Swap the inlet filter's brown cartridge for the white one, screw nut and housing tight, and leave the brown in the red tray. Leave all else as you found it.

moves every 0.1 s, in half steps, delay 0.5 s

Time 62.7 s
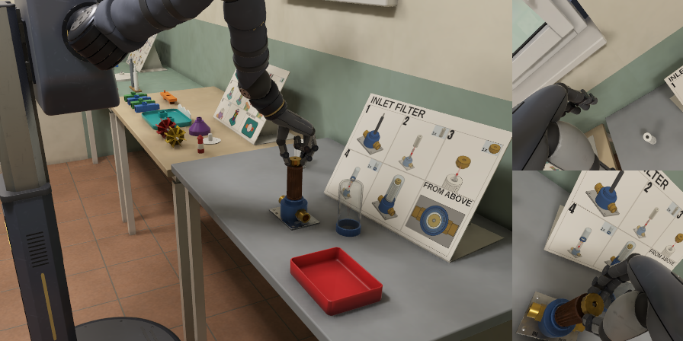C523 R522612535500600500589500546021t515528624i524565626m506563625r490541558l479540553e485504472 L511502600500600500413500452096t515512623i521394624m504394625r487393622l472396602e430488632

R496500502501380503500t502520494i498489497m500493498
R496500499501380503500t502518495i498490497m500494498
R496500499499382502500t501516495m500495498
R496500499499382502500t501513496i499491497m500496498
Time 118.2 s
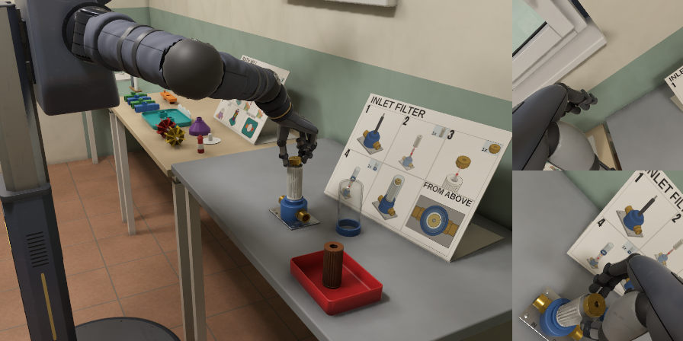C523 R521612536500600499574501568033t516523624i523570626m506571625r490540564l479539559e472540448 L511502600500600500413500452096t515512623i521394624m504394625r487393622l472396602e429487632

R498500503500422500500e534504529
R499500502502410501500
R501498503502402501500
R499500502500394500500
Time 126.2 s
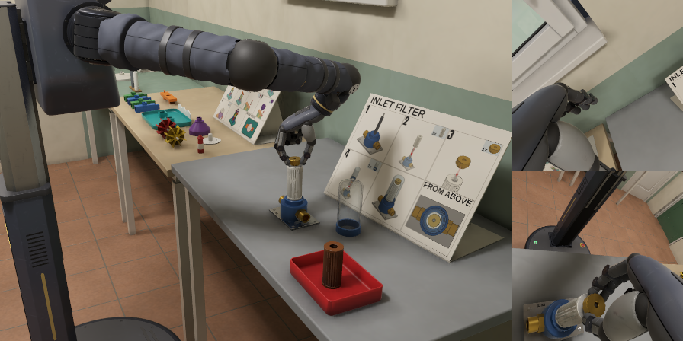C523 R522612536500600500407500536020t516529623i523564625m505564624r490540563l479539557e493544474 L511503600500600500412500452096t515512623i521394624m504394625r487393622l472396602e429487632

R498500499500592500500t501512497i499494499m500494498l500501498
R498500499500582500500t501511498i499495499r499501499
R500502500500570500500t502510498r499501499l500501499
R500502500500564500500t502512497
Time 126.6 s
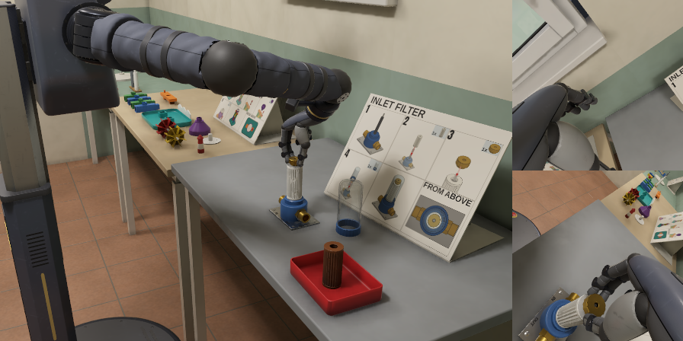C523 R521612536499600499460500592020t515529624i523564625m506565625r491540559l479540554e482543458 L511502600500600500413500452096t515512623i521394624m504394625r487393622l472396602e429487632

R498502499500564500500r500501499
R498502499500566500500t502513496i499494498m499493497r500502499
R498502499500566500500t503514496i498493498m499491497
R500502500500566500500t503516496
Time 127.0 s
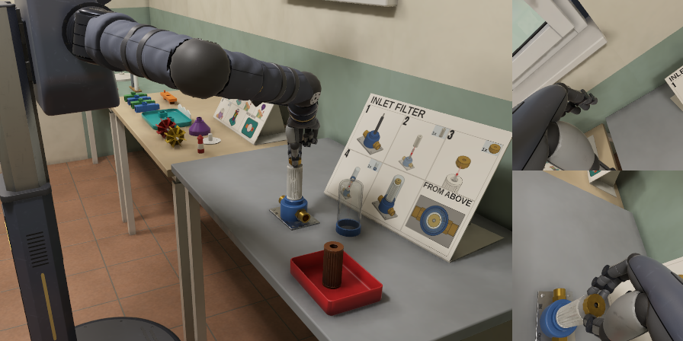C523 R521612536500600500523500597022t514528624i524564625m507566625r490541557l478541552e474541450 L511502600500600500413500452096t515512623i521394624m504394625r487393622l472396602e429487632

R500502500498576499500t504519494i498490497m500489496
R500500500498588499500t503520494e535508527
R500500500500598500500t503519494
R500500500500606500500
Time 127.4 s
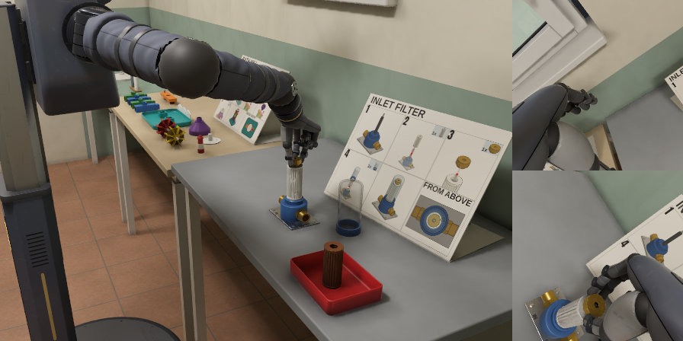C523 R521612536500600500564500577021t514528624i524564625m506566625r490542556l478542551e472540448 L511502600500600500413500452096t515512623i521394624m504394625r487393622l472396602e429487632

R500502500499610502500
R500502500499612502500t502517495i498491497m499490496e567524591
R500500500497608501500
R500500500496602502500i499492497
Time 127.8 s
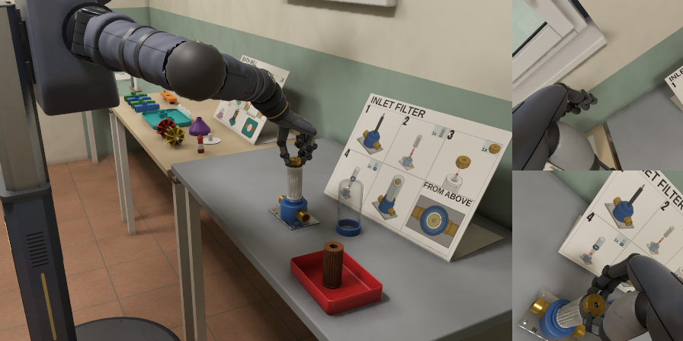C523 R521612536500600501596500529021t515529624i524564625m506565625r490543556l478542551e478543454 L511502600500600500413500452096t515512623i521394624m504394625r487393622l472396602e429487632

R498500499498586503500t501509498i500496499m500495499
R498500499499562502500t500501500i501500500m501500500
Rt500499500i500502500m501502500
R498500499497492501500t501498500i499503500m500503500e502492501
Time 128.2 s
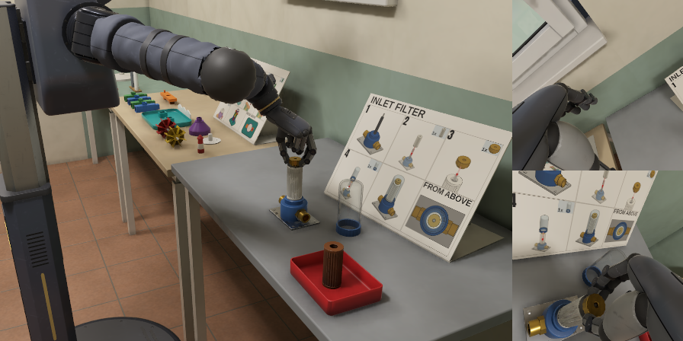C523 R521612536501600502588500452021t515528624i524564625m506565625r490543556l478542551e491548471 L511502600500600500413500452096t515512623i521394624m504394625r487393622l472396602e429487632

R498500499499458502500t501497500i499504500m500504500
R500500500500428500500t500497500
R498500499500408500500i500502500
R498500499500396500500t500499500i500502500r500498503l501498502
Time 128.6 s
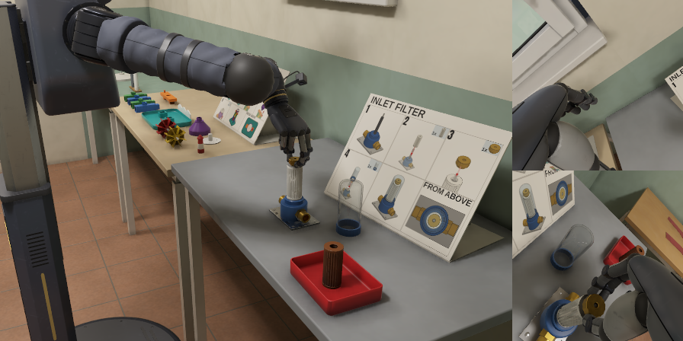C523 R522612536501600501551500414023t514527624i524564625m506566625r490543556l478542551e495552480 L511502600500600500413500452096t515512623i521394624m504394625r487393622l472396602e429487632

R498500499500390500500r500497504l501497503
R498500499500388500500r500499505l500498506
R498500499500394500500i500501500r500499503l500500504
R500498500502402501500r500500502l500500503
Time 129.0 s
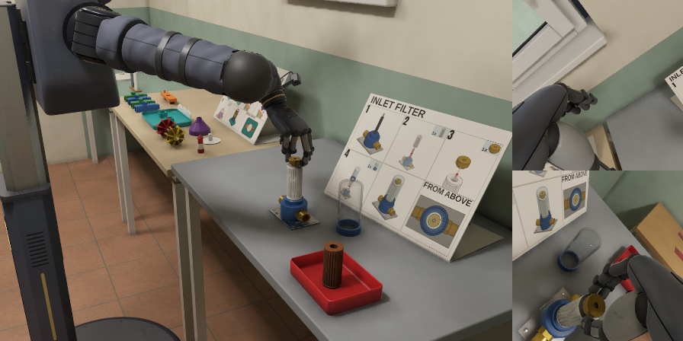C523 R522612536500600500579500438030t515524624i523569625m506570625r490543556l478542551e491548471 L511503601500600500413500452096t515512623i521394624m504394625r487393622l472396602e430487632

R500498500502410501500r500500502
R502498501503420499500r500500502l500500502
R502500501503430499500r500500502
R503500499502434501500r500500502l501500502
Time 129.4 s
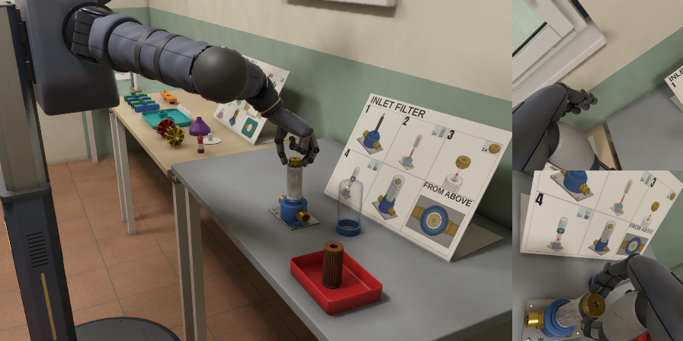C523 R521612536500600499599500513032t515523624i524570625m506570625r490541561l478539556e479543454 L511502600500600500413500452096t515512623i521394624m504394625r487393622l472396602e430487632

R501500498502436501500r500500502
R502498501501434498500r500500502
R502498501501434498500e519498515
R499500502500430500500
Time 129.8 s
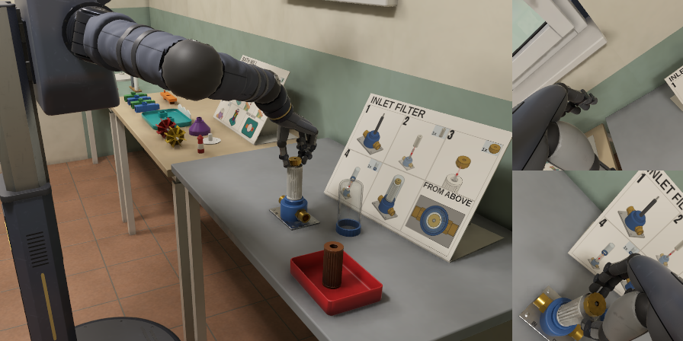C523 R521612536500600499573501569032t515523624i524571625m506570625r490541563l478539558e472541448 L511502600500600500413500452096t515512623i521394624m504394625r487393622l472396602e429487632

R499500502500420500500
R497500501500410500500
R499498502502402501500e554512557
R499500502500394500500
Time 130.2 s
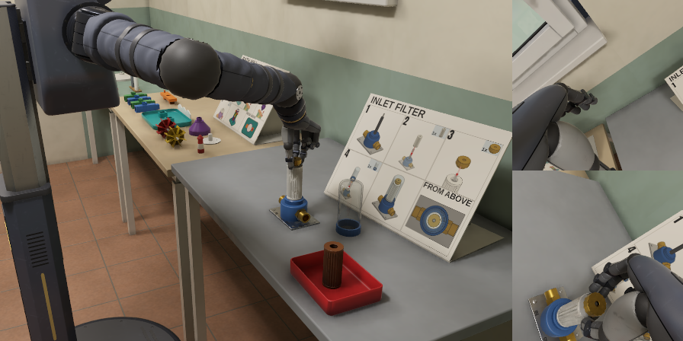C523 R522612535500600500533500594032t515523624i524571625m506570625r490540566l479539560e474540450 L511502600500600500413500452096t515512623i521394624m504394625r487393622l472396602e429487632

R501498503500390500500
R499498502500388500500t500502500i500498500m500497500e557508585
R500500500498394499500t500505500i500496500m500495500
R500500500498402499500i500496500m500495500
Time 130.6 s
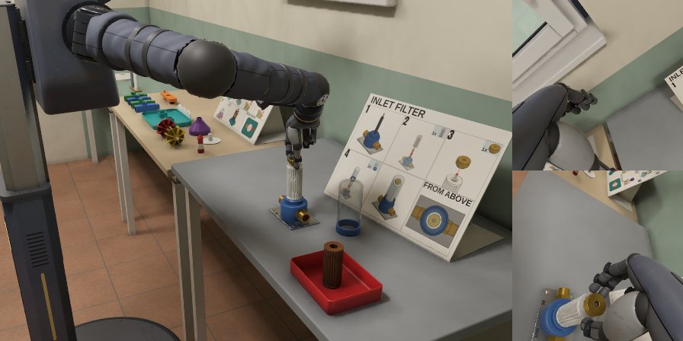C523 R521612535500600500474500597032t515523624i524571625m506570625r490540566l479539560e482543458 L511502600500600500413500452096t515512623i521394624m504394625r487393622l472396602e430487632

R500500500498422499500t500504500i500495500m500496500
R500500500498446499500t500505499i500498500m500498499
R500500500498470499500t502525492i499490497m499489495r500500498l500500498
Rt504539482i498483493m499482491r500500497l500500497
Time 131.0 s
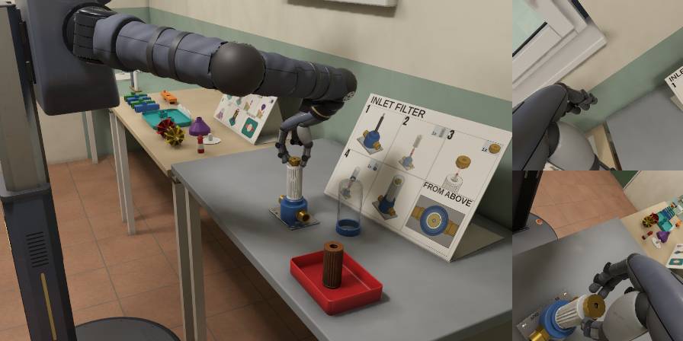C523 R521612536500600501413499549030t515524624i524570625m506569625r490540566l479539560e494545475 L511502600500600500413500452096t515512623i521394624m504394625r487393622l472396602e429487632

Rt503537483l501500497
R497500501498500499500t502534485i498484495r500500497l501501497
R497498501t500530488i498486496m499484494r500500497
R497498501498512499500t500527490i498488497m499487495l500500498e499492494
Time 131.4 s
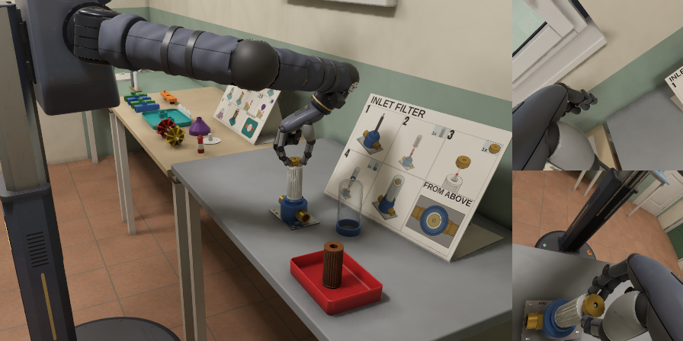C523 R521612536500600501400500501023t516527625i524565625m506565625r490540566l479539560e497545483 L511502600500600500413500452096t515512623i521394624m504394625r487393622l472396602e429487632

R497500501500530500500t499523492i498491497m500489496r500500497l500500498
R497500501500556500500t499516495i498494498m500492497l500500498
R497500501500580500500t498511497i499497499m500494498r500501497l500501498
R497500501498598499500t498508498i499499500m500496499l500501498e463494428
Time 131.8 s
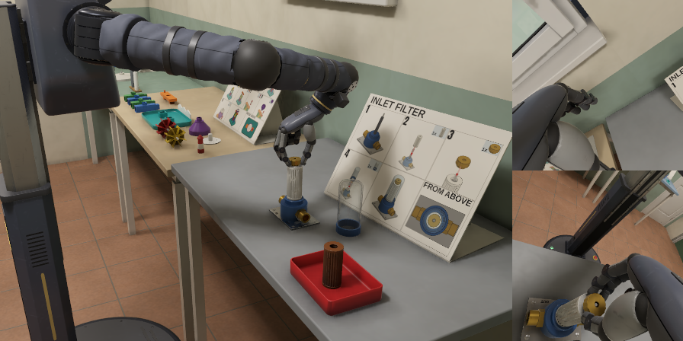C523 R522612536500600500400500498019t517529624i524564625m506564624r490540562l479540556e497545483 L511503600500600500413500452096t515512623i521394624m504394625r487393622l472396602e430487632

R500500500499606497500
R500500500501610498500t500510497m500495498r499501499l500501499
R500500500503610499500t501512497i499497499m500493498l500501499
R502500501502604501500t502513497i499496499r500501499
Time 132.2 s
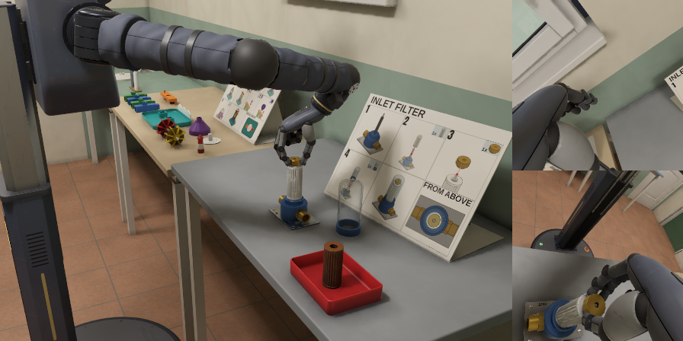C523 R522612536500600500404500527021t516528624i524564625m506564625r490540559l479540553e494545476 L511503600500600500412500452096t515512623i521394624m504394625r487393622l472396602e429487632

R502500501500596500500t502516496i499494498m499491497r500501499
R500500500498588499500t502517495
R500500500500578500500
R503500499500570500500t502515495
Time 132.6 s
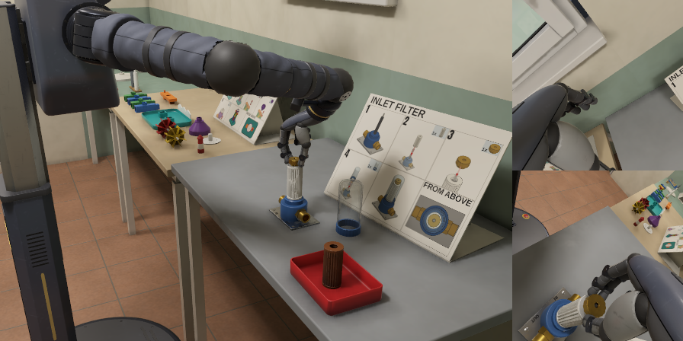C523 R521612536500600499451500587022t514528624i523564625m506565625r490542557l478541552e483543459 L511502600500600500413500452096t515512623i521394624m504394625r487393622l472396602e429487632

R503500499500566500500
R501500498500566500500
R500500500500566500500t501518495i499493498m500490496
R500500500500566500500t501519494i499492497m500489495
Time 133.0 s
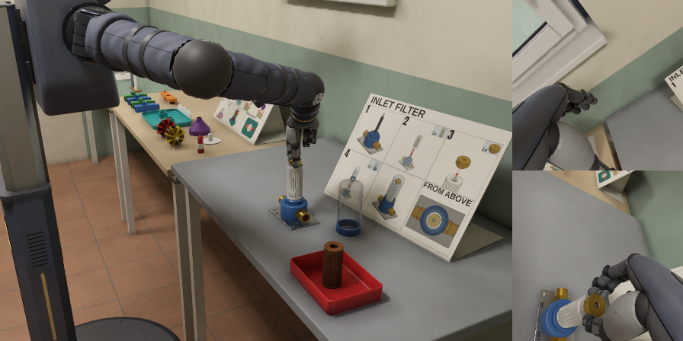C523 R521612536500600499516501599021t515528624i523564625m506565625r490542556l478542551e474541450 L511502600500600500413500452096t515512623i521394624m504394625r487393622l472396602e429487632

R501500498500572500500m500489496
R501500498500584500500t502519494e528508523
R501498498500592500500t502521494i499491498m499488496
R501498498500602500500t503522493i499491497m499487495
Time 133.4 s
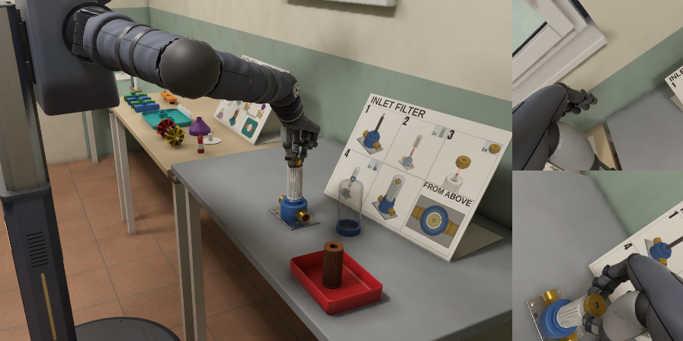C523 R521612536500600500560500580021t515529624i523564625m506565625r490542556l478542551e472540448 L511502600500600500413500452096t515512623i521394624m504394625r487393622l472396602e429487632

R501498498500610500500e567522577
R501498498498612499500t503520494i498492498m500489496
R501498496497612501500t504517495i498494499m500490497
R498498496499606502500t507517495i499496499
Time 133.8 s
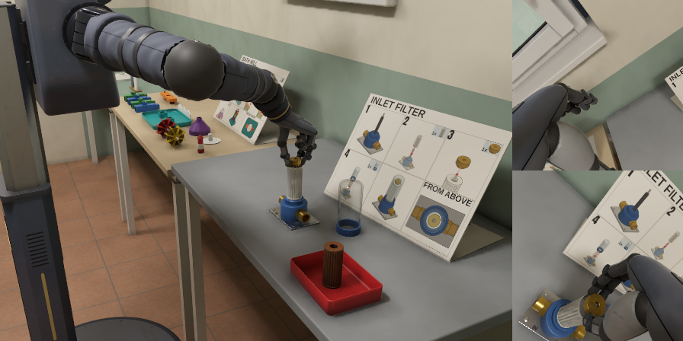C523 R521612536500600500593500536021t515529624i524564625m506565625r490542556l478542551e477542453 L511502600500600500413500452096t515512623i521394624m504394625r487393622l472396602e429488632

R498498496499594502500t510514496m499492497e535520571
R500498500500570500500t511510498i499496499m499495498
R503498502498548499500t510507499i498497499m500497499
R502498504500524500500t510506499
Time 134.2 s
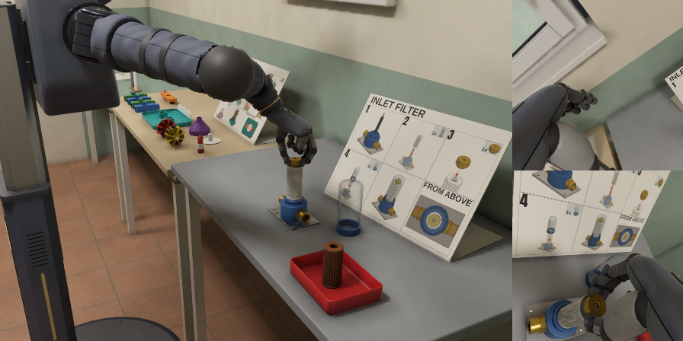C523 R522612536501600501592500460020t510529624i524563625m507566625r490542556l478542551e490548469 L511503601500600500413500452096t515512623i521394624m504394625r487393622l472396602e429487632

Rt509506499i499497499m500499500
Rt508505499i499495499m500499500r500500501l500500501
Rt508506499
Rt506505499i499496499
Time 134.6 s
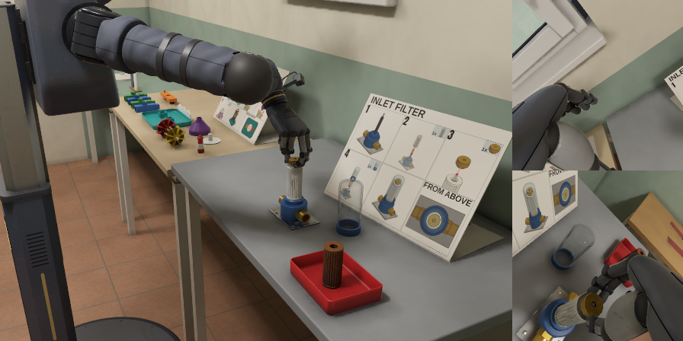C523 R521612535500600500553500415019t510529624i524565625m506562624r490542556l478542551e495552480 L511502600500600500412500452096t515512623i521394624m504394625r487393622l472396602e430487632

R505498503t502502500i500499500r500500499l500500499
R505492503500498500500t500499500i500501500m500501500
R505474503500488500500t500498500i500502500m500502500e501476491
R510458499501474498500t501500500i500500499m500500499e499456480
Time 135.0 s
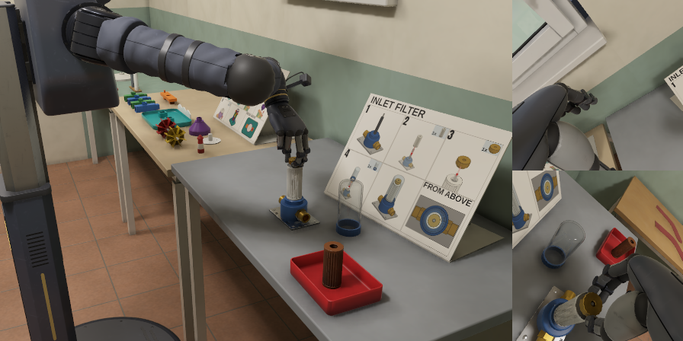C523 R521612535500600500547500412021t511529624i523567626m506563625r490542557l478542552e495552481 L511502600500600500412500452096t515512623i521394624m504394625r487393622l472396602e429487632

R525458488503454499500t501500500i500501500m500500499e485456457
R542470472502436501500t502493500i500507500m500509500r500499504l500500502e469466434
R558488462500422500500t503484500i500516500m500518501r500499503l501498505e454474417
R566500457500414500500t503480500i500519500m500522501r500499507l501497505
R568508458500408500500i500513500m500515500r500499505l501499504
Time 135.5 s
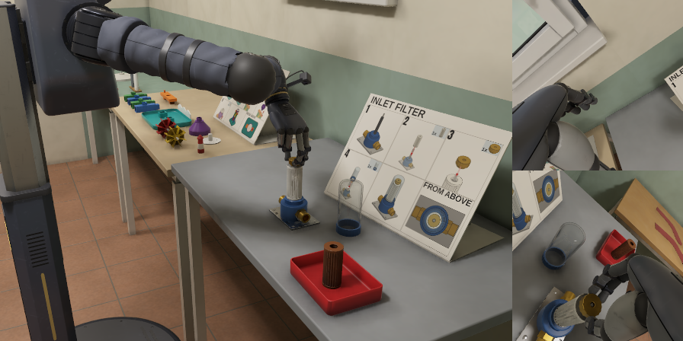C523 R521609536500600499552499415025t510527624i523568626m506565625r490542556l478542551e496547479 L511502600500600500413500452096t515512623i521394624m504394625r487393622l472396602e429487632

R569510459501408498500r500500504l500500503
R567512460501412498500r500500502l500500503
R564516461501420498500t501499500r500500502l500500502
R554520468501438498500
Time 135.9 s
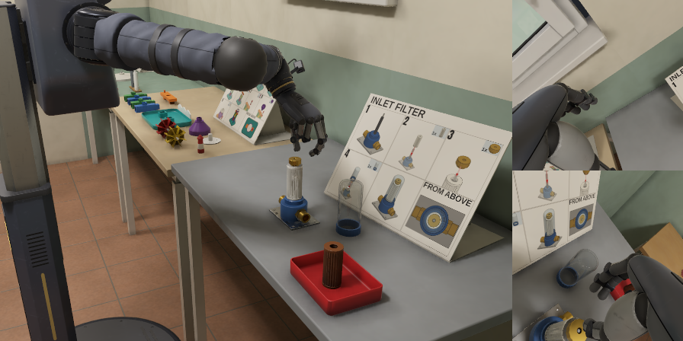C523 R531604530500600500586500448046t513517624i523579626m506577625r490541559l478540554e487542464 L511502600500600500413500452096t515512623i521394624m504394625r487393622l472396602e429487632

R540524476501458498500r500500502l501500501
R520516487501478498500
R508506495
R500500500
